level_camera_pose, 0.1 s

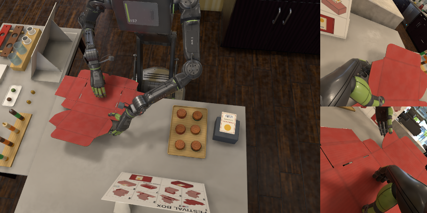R -381 1214 709, 1 100 -3, 13 -3 -99, 76, tips 15 1 125, 21 93 125, 4 90 125, -12 94 122, -28 95 107. L -306 1133 457, -81 51 27, 8 -38 92, 68, tips 15 -6 125, 21 -89 125, 4 -88 125, -12 -89 122, -28 -91 109. Base. Camera 2011, -3 90 43, 100 4 0
R405804427501600497513497401076t500500500i500500500m500500500r500500500l500500500 L423783364419551527508462592068t500500500i500500500m500500500r500500500l500500500 B500500500

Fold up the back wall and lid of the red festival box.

R405808428501600502514501401082i500499500m501513502r500501500l500500501 L418778372419554525508469595067i501503500r500499500l500499500
